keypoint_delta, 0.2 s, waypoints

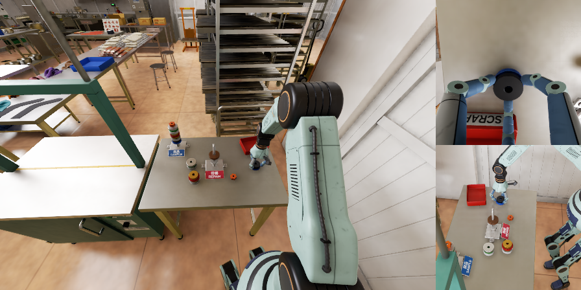R 222 690 513, 0 100 -1, -97 0 22, 50, tips 0 -34 146, 29 17 146, -29 16 146. Base. Camera 718, 0 72 69, 100 0 0

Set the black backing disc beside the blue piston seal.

R500492500514500497486500503t500491500i508504500m492505500
